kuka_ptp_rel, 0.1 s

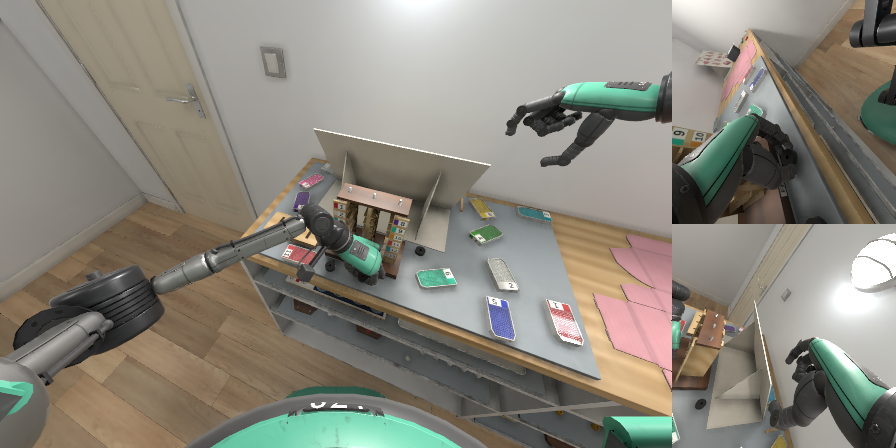R joints 96 93 -81 109 121 -50 -31, 469 -339 340, 28 22 -93, 72 60 35, 41, tips 15 9 117, 15 86 118, 6 44 75, -10 40 66, -22 39 59. L joints 49 25 -69 96 75 -62 -59, 388 -68 31, 19 -8 -98, 38 93 0, 20, tips 15 -27 125, 24 -63 126, 6 -63 125, -10 -40 66, -21 -39 59. Torso joints 334. Base. Head 0 45. Camera 100 0 540, 68 0 -74, 0 -100 0

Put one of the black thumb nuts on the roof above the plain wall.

R: GRIP(41.3)
L: PTP_REL {A1 0.13, A2 0.00, A3 0.07, A4 0.12, A5 0.05, A6 -0.15, A7 0.15}
L: GRIP(4.6)
L: SET_thumb({thumb_x 0.1, thumb_y 1.6, thumb_z 1.0})
L: SET_little({little_x 1.0, little_y 0.0, little_z -1.3})
